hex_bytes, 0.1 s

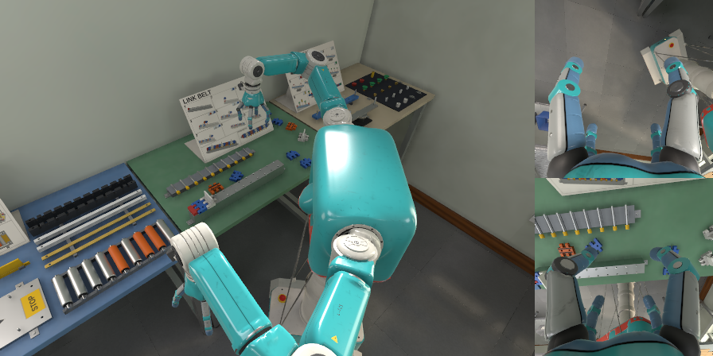R -41 703 1061, 2 100 -2, 98 -2 -17, 94, tips 0 -54 124, 53 0 124, 0 53 123, -53 0 123. L -122 700 317, 0 100 0, -17 0 99, 126, tips 0 73 123, 73 0 123, 0 -73 123, -73 0 123. Base. Camera 951, 2 70 72, 100 -2 0

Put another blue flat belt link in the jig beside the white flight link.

9188247F77D77C698F3E7800800800800800800800800800800800800800800800800800800000800800800800800800800800800800800800800800800
